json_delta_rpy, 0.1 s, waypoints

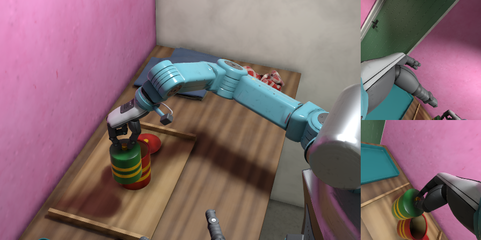R 610 -253 1055, 2 1 -100, 100 -1 2, 4, tips 14 33 124, 16 58 126, 7 45 63. L 490 180 1281, 43 -90 -5, -90 -43 3, 96, tips 15 12 123, 21 -106 124, 4 -106 125. Base. Camera 517 633 1906, -4 -75 -66, -100 4 1

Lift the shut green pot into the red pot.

{"right": {"position": {"x": -6.6, "y": -63.8, "z": 20.2}, "rotation": {"roll": 0.0, "pitch": 0.0, "yaw": -7.3}, "grip": 0.00, "thumb": {"thumb_x": 5.0, "thumb_y": 29.3, "thumb_z": -12.1}, "index": {"index_x": 5.0, "index_y": -28.0, "index_z": -14.0}, "middle": {"middle_x": 0.0, "middle_y": -0.2, "middle_z": 0.1}}, "left": {"position": {"x": -0.5, "y": 0.1, "z": 0.2}}, "base": {"forward": 0.2, "left": -0.5, "turn_left": 0.0}}
